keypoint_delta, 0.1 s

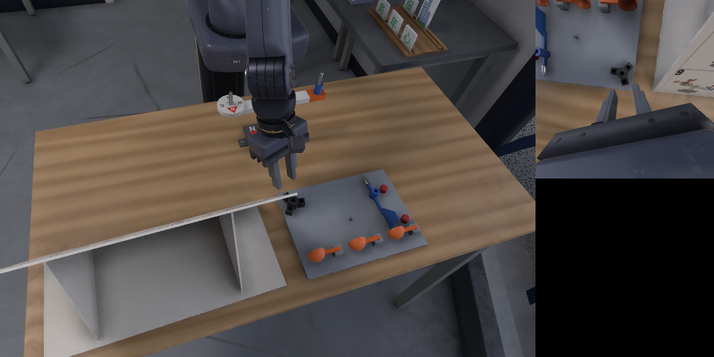R 74 594 417, 20 95 -24, -77 0 -64, 29. Base. Camera 665, 6 82 57, 100 -7 0

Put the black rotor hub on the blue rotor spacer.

R504504497500500496499500498 B500500500
